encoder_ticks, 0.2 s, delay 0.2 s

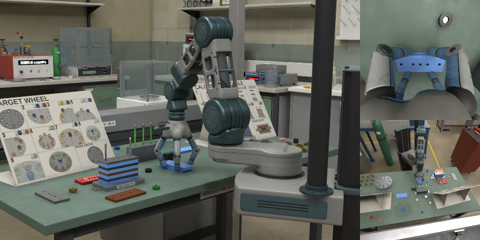R joints 0 39 8 134 0 38 31, 441 -173 884, 0 0 -100, 34 -94 0, 70, tips 0 -44 157, 44 0 157, 0 45 157, -45 0 157. Torso joints 582. Base. Camera -112 1550 1342, 30 -94 -16, -95 -30 1
2046,2493,2139,3570,2048,2486,2403,70,0,-44,157,44,0,157,0,45,157,-45,0,157,582,0,0,2048

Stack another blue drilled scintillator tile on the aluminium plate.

2045,2494,2117,3563,2048,2514,2403,55,0,-28,153,20,0,149,0,20,149,-20,0,149,582,0,0,2048
